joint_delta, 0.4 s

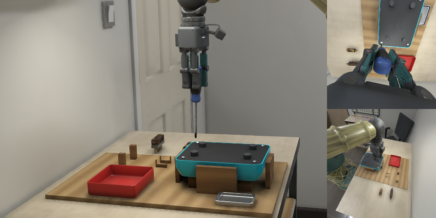R joints 136 28 60 102 -51 -80 76, 677 -39 1115, 0 0 -100, 28 96 0, 30. Torso joints 529. Base. Camera 394 1362 1339, 25 -95 -20, -97 -25 -4

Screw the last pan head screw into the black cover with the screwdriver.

R435527589498446445035470 B500500500
